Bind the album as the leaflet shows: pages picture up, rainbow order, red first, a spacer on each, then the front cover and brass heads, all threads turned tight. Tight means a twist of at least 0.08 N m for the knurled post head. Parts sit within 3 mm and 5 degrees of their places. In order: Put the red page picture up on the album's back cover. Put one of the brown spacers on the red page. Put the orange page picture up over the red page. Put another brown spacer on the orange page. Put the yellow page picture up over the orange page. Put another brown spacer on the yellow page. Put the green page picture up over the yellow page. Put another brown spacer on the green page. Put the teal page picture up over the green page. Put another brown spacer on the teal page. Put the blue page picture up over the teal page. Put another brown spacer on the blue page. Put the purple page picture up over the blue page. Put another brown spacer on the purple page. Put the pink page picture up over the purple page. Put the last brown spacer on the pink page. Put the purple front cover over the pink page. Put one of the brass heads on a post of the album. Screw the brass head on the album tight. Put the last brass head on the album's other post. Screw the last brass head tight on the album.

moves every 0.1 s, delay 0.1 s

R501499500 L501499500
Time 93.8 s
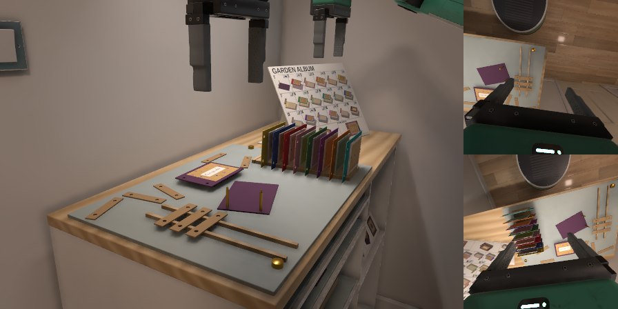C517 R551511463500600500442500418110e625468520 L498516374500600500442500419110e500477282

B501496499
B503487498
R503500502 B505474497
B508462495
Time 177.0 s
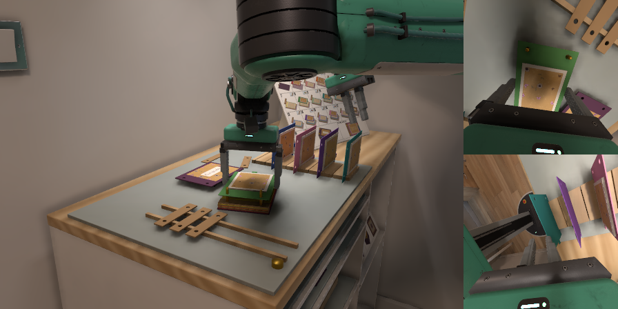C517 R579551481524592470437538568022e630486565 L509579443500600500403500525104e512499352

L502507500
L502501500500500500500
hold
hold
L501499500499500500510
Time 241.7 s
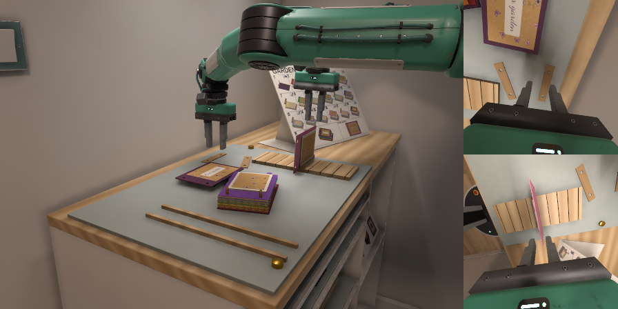C517 R554555503498600501416498554022e626486563 L487575513500600499415501552036e515500424

L497499507
L499499502
L501499500
hold
hold
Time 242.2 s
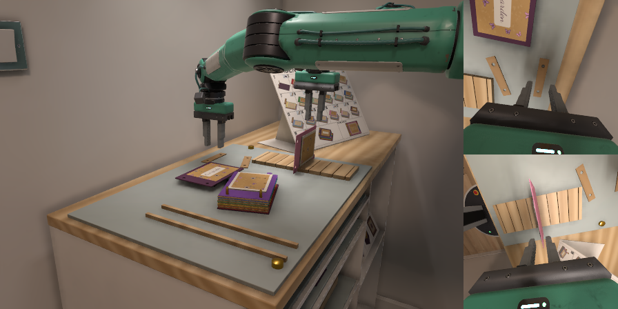C517 R554555502498600501416498554022e626486563 L486576516500600499415500553036e518502430

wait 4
R500499499 L501499498
hold
hold
hold
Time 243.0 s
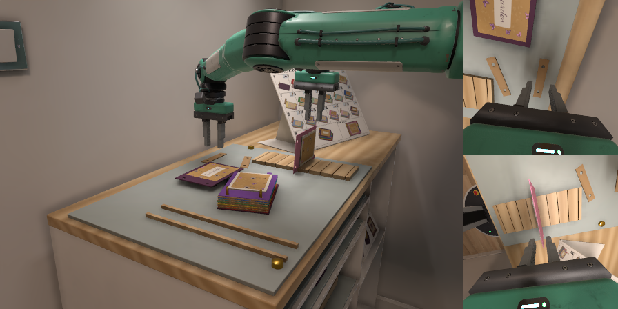C517 R554555502498600501416498554022e626486563 L486576516500600499415500553036e517502429

R501506500 L501505499501500500500
R501513500500499500500 L501511498
R500520499 L501516498501501499500
R500522499 L501517499
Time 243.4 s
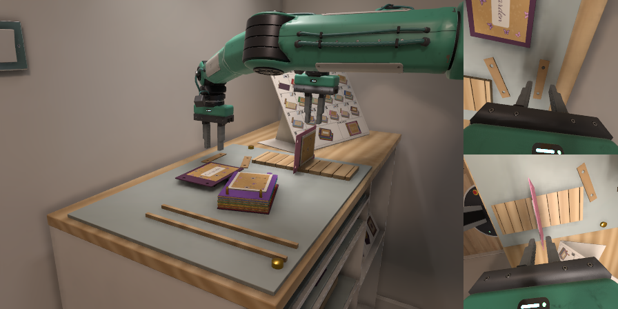C517 R554558502498600501416498554022e626488563 L486578515500600500415500553036e517503429

R501518500 L501513499
R501511500 L501507499
R502505500 L502503499
hold
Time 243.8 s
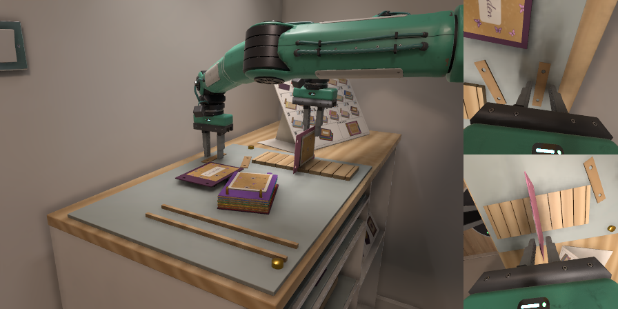C517 R554566502498600501416498554022e625492563 L486584515501600501416500554036e517507429

L501499499
hold
R500499499
R500499499500500500478 L501499499500500500479
hold
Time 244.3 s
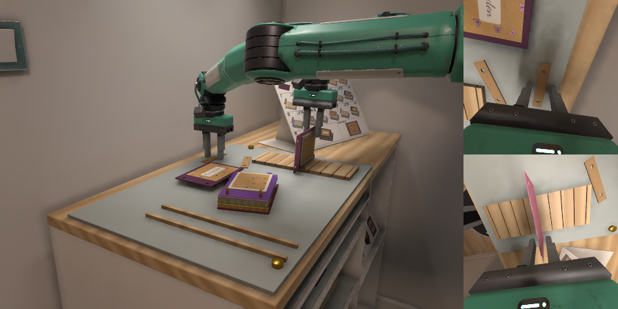C517 R554566502498600501416498554020e625493563 L486585515501600501416500554036e517507429

hold
hold
R501498500 L501498499
R501490500 L501490499500500501492
R501480499 L502481497500501501500
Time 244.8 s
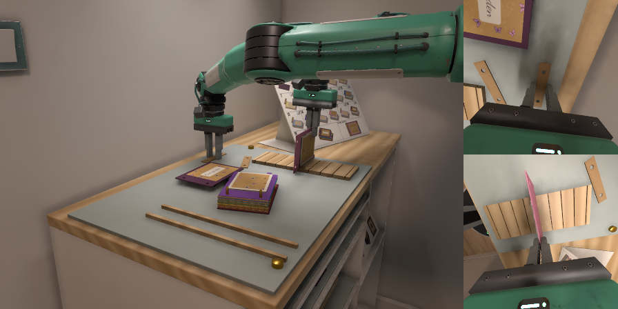C517 R554566502498600501416498553004e625493563 L486585515501600501416500554021e517507429

R502471497499501499500 L505480486500506500500e493486487
R504468495497503497500e501485498 L509485472500512499500
R505476491494506493500 L511489464500516499500
R506489487491508490500 L512493461500518500500
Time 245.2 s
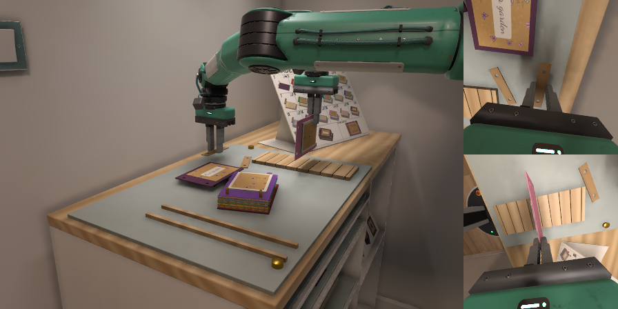C517 R555555502500600499417501555004e626487562 L488578509500600501421500562021e514501421

R507496485490509489500 L512495461499519500500
R507496486490510489500 L512494461499519499500
R507495487490510489500 L513494461499519499500e494494463
R507494486489510489500 L513494460500518500500e496492462
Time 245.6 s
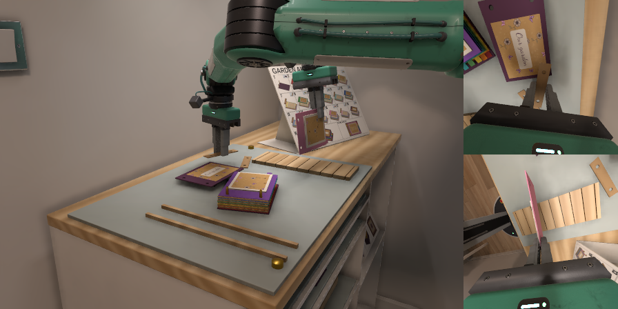C517 R557552496515598484427522564004e624490561 L492575492500600500441500581021e508497403

R507495485489510490500 L513493460500518500500
R507496486489509490500 L513494461499518500500
R506494486488509491500 L512493462499518500500
R506494486488510491500 L512494461499519499500
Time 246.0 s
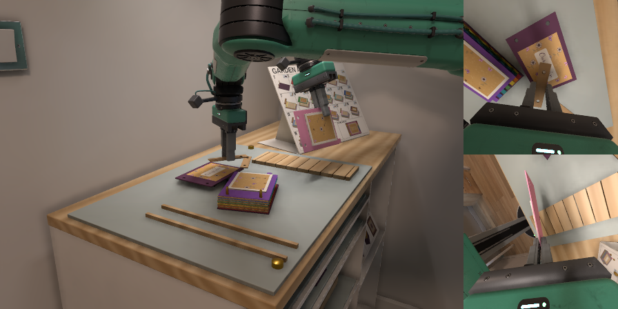C517 R559550489526590465442544569004e623495562 L497573475500600500466500594021e507494385

R506494486487510491500 L513494461500519499500
R506494486487509492500 L513494461500518500500e506496463
R505494486487509492500 L513494461499518500500
R505493486487510493500 L513494462499518500500
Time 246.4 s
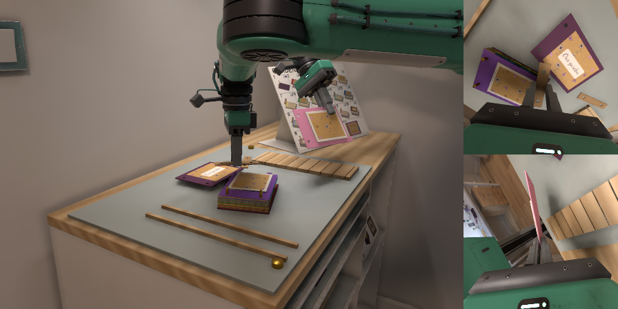C517 R561548483531577444459563566004e625502563 L502571458500600500494500600021e509493367

R505494488487509494500 L511494464500517500500
R504494489488508495500 L510494468500515500500
R503495492492505497500 L508496478499511500500
R502498496495503498500 L506498487499506500500
